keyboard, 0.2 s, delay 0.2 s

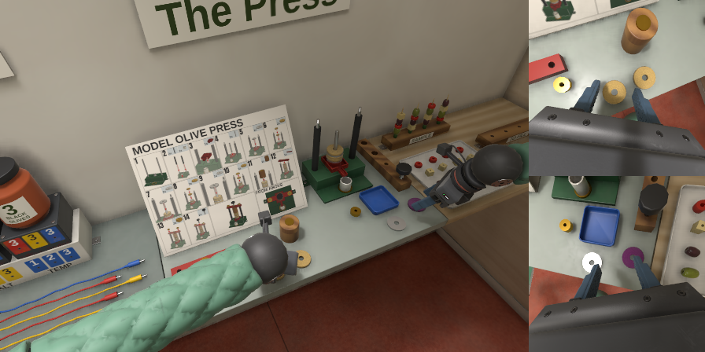R 386 655 580, -35 87 35, 71 0 70, 58. L -11 677 418, 9 86 49, 98 1 -19, 58. Base. Camera 725, -4 69 73, 100 6 0

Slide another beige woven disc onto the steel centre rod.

L> f8
